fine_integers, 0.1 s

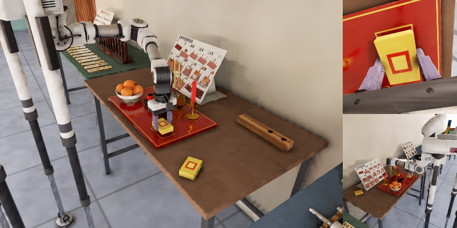R 408 -414 46, 0 -1 -100, -95 31 0, 54. Base. Camera -284 -1015 631, 68 54 -50, 63 -78 1
40794,-41420,4584,18409,-25357,59,5395,0,0,0

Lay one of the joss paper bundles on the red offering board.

40801,-41400,4426,18490,-25361,13,4397,-5,-25,0
